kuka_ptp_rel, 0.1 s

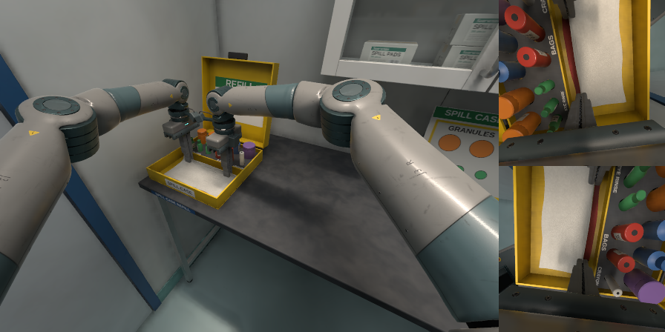R joints 103 -1 -110 58 -69 80 -3, 713 55 31, 0 0 -100, 85 -52 0, 2. L joints 100 16 -112 44 -69 84 84, 810 212 32, 0 0 -100, -85 52 0, 2. Torso joints 538. Base. Head -2 36. Camera 144 -2 478, 80 -3 -59, -4 -100 0

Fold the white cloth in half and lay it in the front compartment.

R: PTP_REL {A1 -0.01, A2 -0.03, A3 0.00, A4 -0.09, A5 0.02, A6 0.06, A7 -0.04}
R: GRIP(14.3)
L: PTP_REL {A1 -0.01, A2 0.04, A3 0.01, A4 0.01, A5 0.02, A6 0.04, A7 -0.05}
L: GRIP(14.2)
